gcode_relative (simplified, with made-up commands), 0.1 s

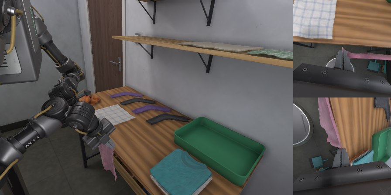R 326 -162 129, 49 11 -87, 85 18 50, 2. L 282 55 130, 49 10 -87, 6 -100 -8, 2. Base. Camera 183 -663 585, 47 78 -41, 87 -49 5

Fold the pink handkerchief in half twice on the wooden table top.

T1 G91 G1 X6.7 Y1.3 Z-1.5 A0.0 B0.0 C0.0 S1.2
T2 G91 G1 X6.2 Y0.6 Z-2.4 A0.0 B0.0 C0.0 S0.0
